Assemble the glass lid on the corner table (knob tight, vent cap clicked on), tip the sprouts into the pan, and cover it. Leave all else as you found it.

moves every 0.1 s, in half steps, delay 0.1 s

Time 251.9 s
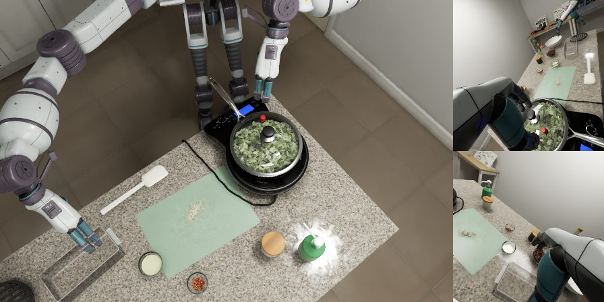C566 R391771313500600500570500428119t522472643i530644644m506645645e369736439 L527751419500600499512501599060t521482653i533402654m509402655e634700498

hold
hold
hold
hold
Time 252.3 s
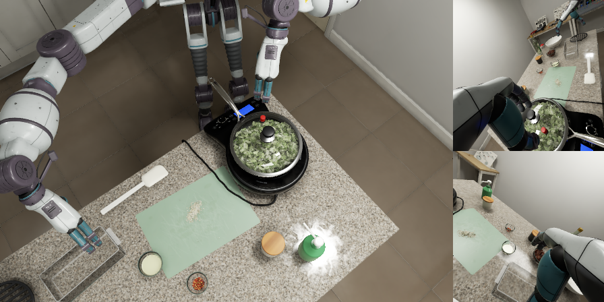C566 R391771313500600500570500428119t522472643i530644644m506645645e369736439 L527751419500600499512501599060t521482653i533402654m509402655e634700498

hold
hold
hold
hold
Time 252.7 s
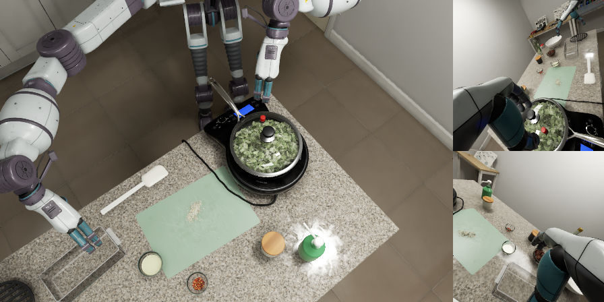C566 R391771313500600500570500428119t522472643i530644644m506645645e369736439 L527751419500600499512501599060t521482653i533402654m509402655e634700498

done
